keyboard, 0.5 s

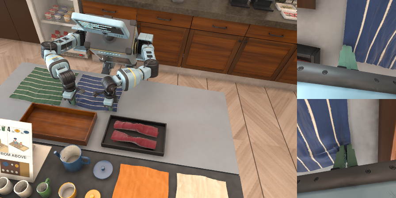R -385 996 864, 1 100 -2, -12 -2 -99, 5. L -150 996 831, 0 100 -1, 12 0 99, 0. Base. Camera 1010, 6 73 68, 100 -9 0

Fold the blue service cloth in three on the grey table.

R> d1 w3 x5 L> d1 w2
